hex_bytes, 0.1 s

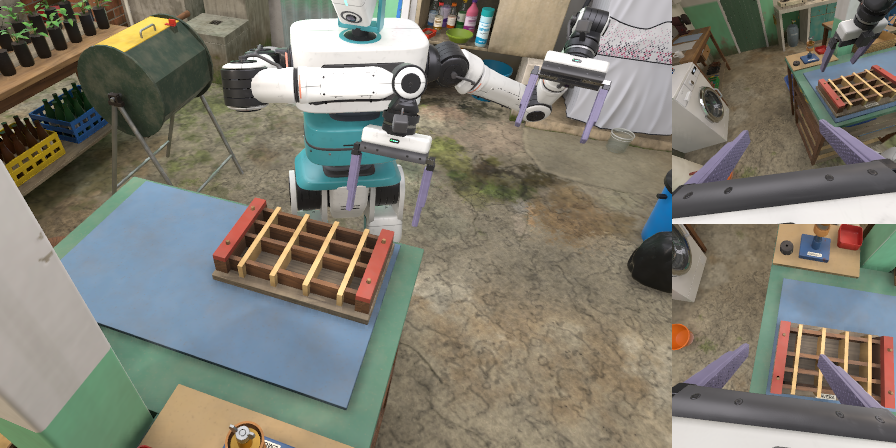R 109 605 691, -12 93 -34, -95 0 32, 128. L 487 509 869, -36 64 -68, -88 0 47, 128. Base. Camera 1701, 1 68 73, 100 -2 0

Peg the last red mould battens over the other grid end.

done
